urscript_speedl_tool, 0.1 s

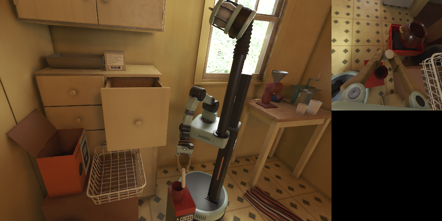R 129 612 614, -3 71 -70, -100 -2 3, 16. Camera 1326, 3 41 91, 100 -6 0

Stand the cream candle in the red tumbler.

speedl(in_tool([-0.072, 0.015, -0.010, 0.08, -0.06, 0.07]), a=5)
rq_move(220)
